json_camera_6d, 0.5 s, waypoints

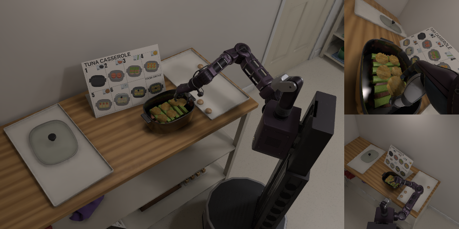R 47 -72 1790, -8 66 74, -98 -17 5, 34, tips 12 6 105, 12 67 106, 5 37 59, -8 34 53, -18 34 48. Base. Camera 1398, 6 -67 -74
{"arm": {"position": [0.047, -0.072, 1.790], "rotation": [-0.155, 0.730, -0.666, -0.985, -0.167, 0.047], "gripper": 0.034, "thumb": [0.012, 0.006, 0.105], "index": [0.012, 0.067, 0.106], "middle": [0.005, 0.037, 0.059], "ring": [-0.008, 0.034, 0.053], "little": [-0.018, 0.034, 0.048]}, "base": [0.000, 0.000, 0.000]}

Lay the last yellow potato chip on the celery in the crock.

{"arm": {"position": [0.043, -0.042, 1.823], "rotation": [-0.155, 0.729, -0.667, -0.985, -0.166, 0.046], "gripper": 0.030, "thumb": [0.013, 0.008, 0.105], "index": [0.013, 0.065, 0.106], "middle": [0.005, 0.037, 0.059], "ring": [-0.009, 0.034, 0.053], "little": [-0.018, 0.034, 0.048]}, "base": [0.000, 0.000, 0.000]}
